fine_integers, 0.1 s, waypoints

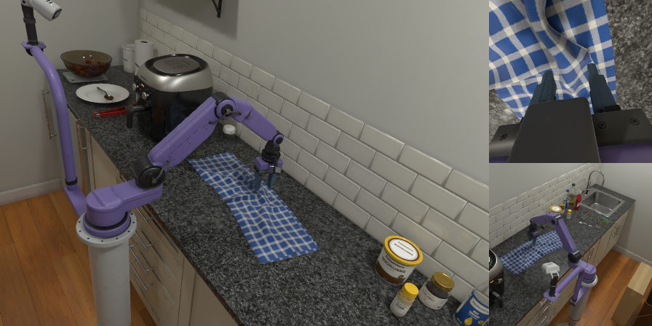R 578 -60 52, 0 0 -100, 96 -27 0, 46. Camera -245 -765 809, 60 60 -53, 77 -62 16
57765,-6002,5218,-25042,-18928,-3,4578

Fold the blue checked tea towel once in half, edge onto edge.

57627,-5973,4830,-25505,-18297,-3,4579
